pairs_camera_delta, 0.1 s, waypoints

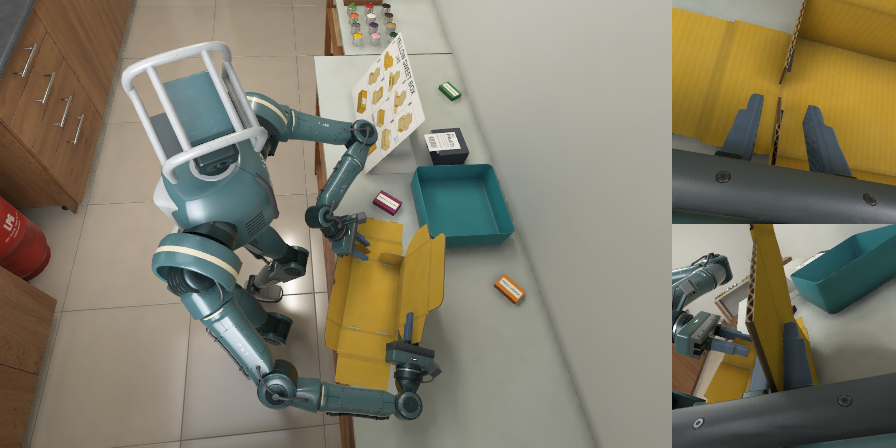R 196 242 1028, 16 -86 48, 93 29 22, 2. L 86 79 1199, 63 47 62, -16 86 -49, 36. Base. Camera 1142, 6 -49 -87

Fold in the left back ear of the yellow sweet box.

R: position x=-3 y=+7 z=+12 rotation rx=-0.5 ry=-1.6 rz=+0.4 grip=-2 | L: position x=+0 y=+21 z=+36 rotation rx=-0.4 ry=-0.8 rz=-0.4 grip=+13 | base forward=+0 left=+0 turn_left=+0.0
